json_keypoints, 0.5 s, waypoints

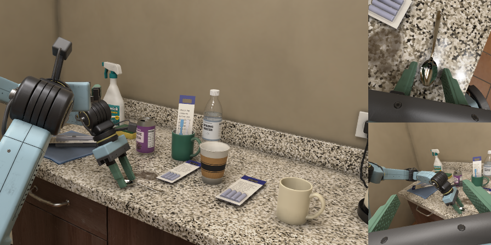R 349 -89 331, 6 99 -10, 100 -5 3, 110. L 483 162 17, 42 -25 -88, -51 -86 0, 43. Camera 423 -854 492, 20 94 -28, 98 -20 5
{"right": {"points": [342.1, -208.1, 342.5, 283.9, -85.5, 328.8, 413.7, -92.4, 332.5]}, "left": {"points": [433.6, 191.7, 122.0, 467.3, 135.0, 16.9, 499.6, 189.0, 17.0]}}

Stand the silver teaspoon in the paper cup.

{"right": {"points": [342.1, -208.1, 342.5, 283.9, -85.4, 328.8, 413.7, -92.3, 332.5]}, "left": {"points": [467.4, 173.7, 141.2, 487.0, 125.6, 28.5, 518.8, 179.8, 28.4]}}
